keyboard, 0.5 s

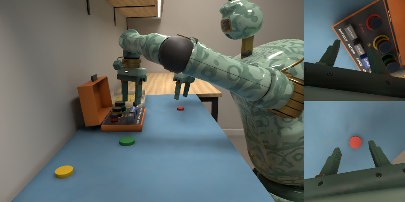R 130 237 1036, -16 98 14, 67 1 75, 60. L -83 200 826, -6 100 -4, -74 -2 67, 59. Base. Camera 1087, -1 24 97, 100 3 0

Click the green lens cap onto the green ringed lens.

L> a1 f4 s63 k3 e17 j5 z4
